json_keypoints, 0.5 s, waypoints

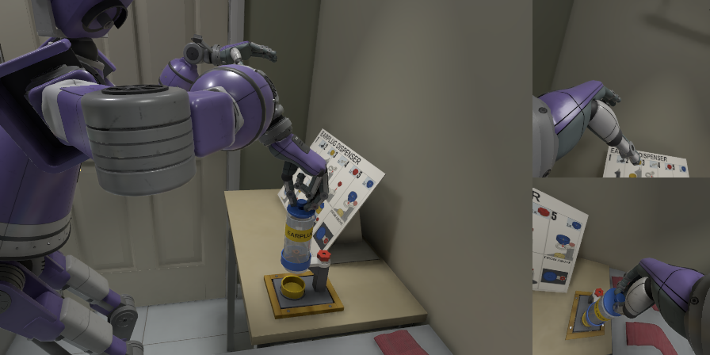R 432 -352 239, -1 0 -100, 75 -66 -1, 12, tips 15 33 124, 24 60 125, 6 60 125, -11 44 55. L 563 139 452, 37 -83 -42, -85 -11 -52, 96, tips 15 12 123, 21 -106 124, 4 -106 125, -13 -107 122. Base. Camera 102 -815 532, 43 81 -40, 89 -45 6
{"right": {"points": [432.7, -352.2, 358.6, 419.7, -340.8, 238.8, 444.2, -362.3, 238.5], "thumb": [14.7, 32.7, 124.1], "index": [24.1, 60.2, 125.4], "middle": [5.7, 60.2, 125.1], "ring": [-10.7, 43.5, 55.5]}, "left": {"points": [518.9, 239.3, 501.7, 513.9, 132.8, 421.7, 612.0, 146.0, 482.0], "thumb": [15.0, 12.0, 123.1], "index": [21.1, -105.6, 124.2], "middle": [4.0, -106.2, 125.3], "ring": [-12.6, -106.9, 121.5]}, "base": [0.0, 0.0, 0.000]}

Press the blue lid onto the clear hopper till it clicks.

{"right": {"points": [432.2, -352.2, 350.4, 423.5, -344.7, 230.5, 438.6, -357.9, 230.3], "thumb": [16.1, 45.2, 120.1], "index": [22.6, 53.4, 123.2], "middle": [5.5, 54.4, 122.9], "ring": [-10.8, 43.6, 55.5]}, "left": {"points": [519.7, 239.4, 501.1, 513.6, 132.5, 421.7, 612.1, 145.3, 481.7]}, "base": [0.1, -0.2, 0.000]}
